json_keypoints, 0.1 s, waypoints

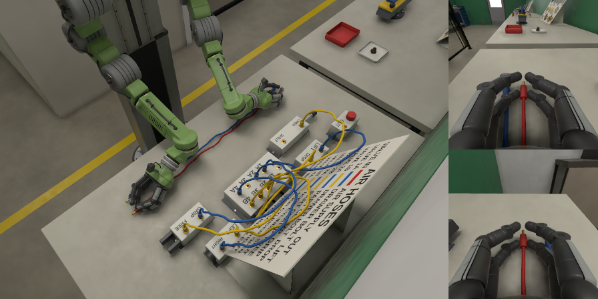R 439 -402 27, 10 -93 -35, -99 -11 0, 6, tips 18 -11 146, 18 11 146, -18 13 148, -18 -13 148. L 427 298 27, 5 94 -34, 100 -6 -1, 4, tips 18 10 147, 18 -10 147, -18 -12 148, -18 14 147. Base. Camera 931 -476 939, -41 38 -83, 69 72 -1
{"right": {"points": [426.2, -290.4, 69.1, 451.5, -400.8, 27.3, 425.8, -403.6, 27.2], "thumb": [18.4, -11.0, 146.2], "index": [18.4, 10.9, 146.3], "middle": [-18.4, 12.8, 147.7], "ring": [-18.4, -13.2, 147.8]}, "left": {"points": [420.7, 185.0, 68.2, 438.9, 297.0, 27.3, 415.2, 298.4, 27.5], "thumb": [18.3, 9.6, 146.6], "index": [18.4, -10.1, 146.6], "middle": [-18.4, -11.8, 148.0], "ring": [-18.4, 14.0, 147.5]}, "base": [0.0, 0.0, 0.000]}

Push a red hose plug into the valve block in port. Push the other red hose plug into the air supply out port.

{"right": {"points": [434.9, -288.0, 81.9, 458.1, -398.9, 40.5, 434.1, -401.3, 40.6], "thumb": [18.4, -10.0, 146.2], "index": [18.4, 9.9, 146.3], "middle": [-18.4, 6.3, 145.6], "ring": [-18.4, -4.7, 144.8]}, "left": {"points": [431.3, 183.7, 80.2, 449.4, 296.0, 40.0, 425.4, 297.3, 40.0], "thumb": [18.3, 9.7, 146.6], "index": [18.4, -10.4, 146.6], "middle": [-18.4, 2.2, 141.9], "ring": [-18.4, 5.1, 145.0]}, "base": [0.1, 0.0, 0.000]}
